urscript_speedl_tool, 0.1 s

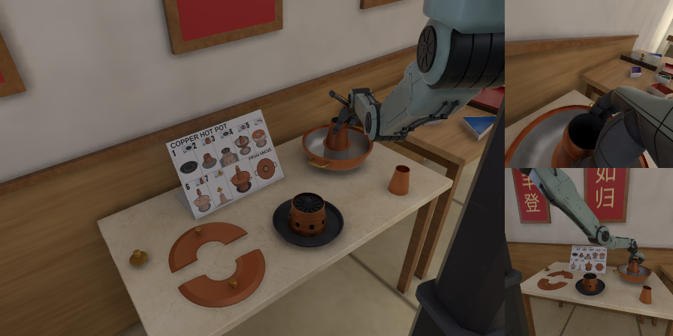R 324 740 1327, -35 91 24, 58 1 81, 62, tips 19 16 149, 31 97 150, 8 97 150, -13 48 73. Base. Camera 911, -3 57 82, 100 6 0

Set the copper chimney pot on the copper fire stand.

speedl(in_tool([0.023, -0.044, -0.061, 0.00, 0.00, 0.00]), a=5)
rq_move(152)
set_thumb([0.000, 0.000, 0.000])
set_index([0.000, 0.000, 0.000])
set_middle([0.000, 0.000, 0.000])
set_ring([0.000, 0.000, -0.010])
set_base([0.000, 0.000, 0.00])
